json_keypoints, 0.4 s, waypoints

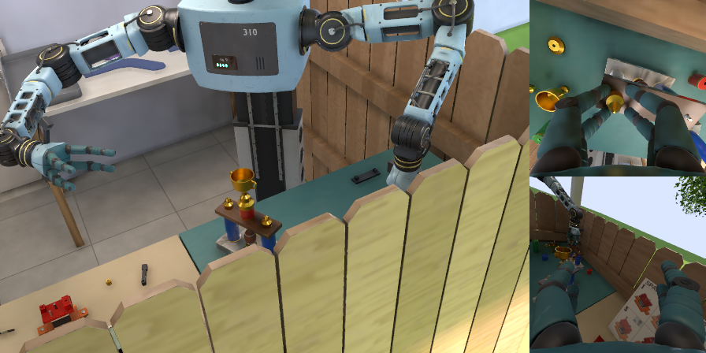R 542 -226 388, 16 98 -7, 93 -12 35, 112, tips 19 -66 131, 19 66 131, -19 66 131, -19 -66 131. L 321 432 157, 0 0 -100, 81 -59 0, 18, tips 19 17 131, 19 -17 131, -19 -17 131, -19 17 131. Base. Camera 1304 374 1035, -75 -22 -62, -22 97 -8
{"right": {"points": [522.5, -344.0, 396.9, 480.3, -217.6, 365.6, 602.7, -234.1, 411.4], "thumb": [18.6, -65.8, 131.2], "index": [18.6, 65.7, 131.2], "middle": [-18.6, 65.7, 131.2], "ring": [-18.6, -65.7, 131.2]}, "left": {"points": [321.4, 431.5, 277.5, 336.7, 420.6, 157.4, 305.6, 443.1, 157.5], "thumb": [18.5, 17.3, 130.8], "index": [18.6, -17.4, 131.3], "middle": [-18.6, -17.4, 131.1], "ring": [-18.6, 17.3, 131.2]}, "base": [0.0, 0.0, 0.000]}

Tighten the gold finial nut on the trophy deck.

{"right": {"points": [522.0, -343.9, 397.2, 480.0, -217.5, 365.7, 602.2, -234.0, 411.8]}, "left": {"points": [320.8, 433.1, 277.4, 329.5, 427.0, 157.3, 311.6, 439.9, 157.4], "thumb": [18.5, 10.3, 130.8], "index": [18.6, -7.2, 131.3], "middle": [-18.6, -8.9, 131.1], "ring": [-18.6, 8.8, 131.2]}}
